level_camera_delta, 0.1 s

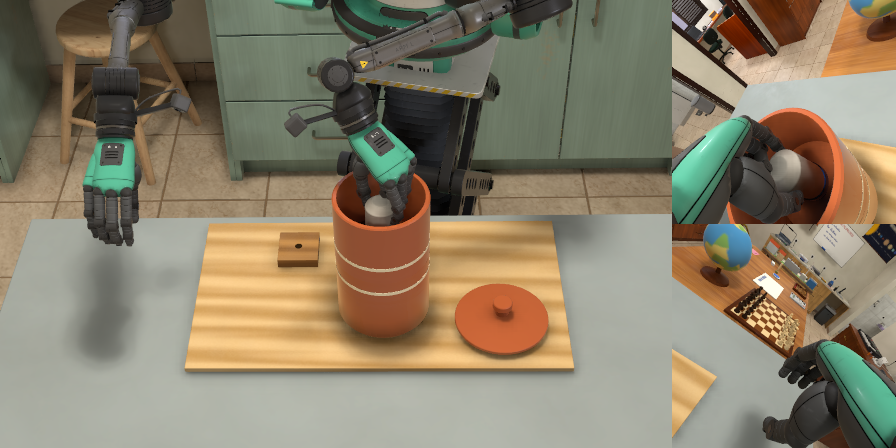R -372 1176 1261, 0 98 -21, -3 -21 -98, 50, tips 15 14 124, 21 79 125, 4 79 125, -12 80 121, -28 82 109. L 18 1162 1266, 0 100 0, -70 0 71, 27, tips 15 -18 124, 16 -76 125, 7 -44 70, -10 -40 62, -21 -39 56. Base. Camera 1398, -3 68 73, 100 4 0

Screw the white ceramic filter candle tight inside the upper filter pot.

R500500500500500500499t500501500i500500500m500500500r500500500l500500501 L498499500499554501485t501485497i501517497m500500497r500500497l501500498 B500500500
